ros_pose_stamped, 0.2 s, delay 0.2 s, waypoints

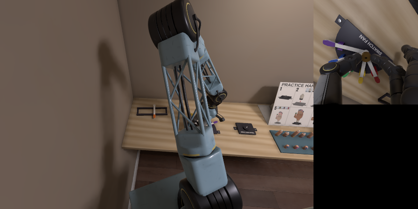R 452 -298 65, 0 0 -100, -27 96 0, 20, tips 0 -22 175, 30 94 176, 0 21 178, -30 94 176. Camera 15 178 869, 64 -22 -74, -32 -95 0
pose: {position: {x: 0.4518, y: -0.2980, z: 0.0650}, orientation: {x: 0.138, y: -0.990, z: 0.000, w: 0.001}}
gripper: {position: 0.0198}
thumb: {thumb_x: 0.0000, thumb_y: -0.0217, thumb_z: 0.1747}
index: {index_x: 0.0303, index_y: 0.0942, index_z: 0.1759}
middle: {middle_x: 0.0000, middle_y: 0.0214, middle_z: 0.1778}
ring: {ring_x: -0.0303, ring_y: 0.0940, ring_z: 0.1758}

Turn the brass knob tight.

pose: {position: {x: 0.4516, y: -0.2976, z: 0.0646}, orientation: {x: 0.141, y: -0.990, z: 0.000, w: 0.003}}
gripper: {position: 0.0206}
thumb: {thumb_x: 0.0000, thumb_y: -0.0229, thumb_z: 0.1747}
index: {index_x: 0.0303, index_y: 0.0943, index_z: 0.1759}
middle: {middle_x: 0.0000, middle_y: 0.0213, middle_z: 0.1768}
ring: {ring_x: -0.0303, ring_y: 0.0941, ring_z: 0.1758}
